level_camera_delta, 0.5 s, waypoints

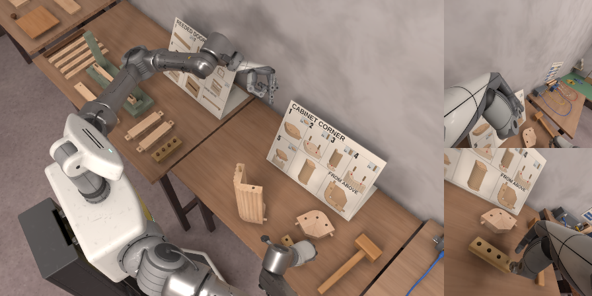R 129 1498 451, 0 100 0, 89 0 46, 11, tips 15 32 134, 17 70 136, 7 47 80, -11 44 71. L 44 1053 811, 25 64 -72, -95 0 -32, 0, tips 22 -47 87, 19 -51 134, 7 -47 80, -11 -43 72. Camera 1572, -9 85 52, 99 10 0

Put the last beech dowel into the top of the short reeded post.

R500530498500501500501t500500500i500500500m500500500r500500500 L500500500t500500501i500499501m500500500r500500500
